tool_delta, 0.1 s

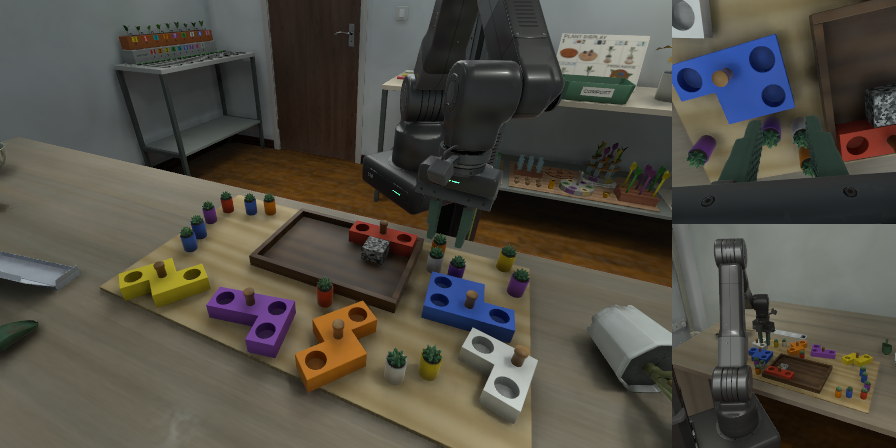R 183 319 461, 0 100 0, -85 0 53, 36. Base. Camera 454, 0 54 84, 100 0 0

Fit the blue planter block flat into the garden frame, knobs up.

R520460515500500517500 B500500500
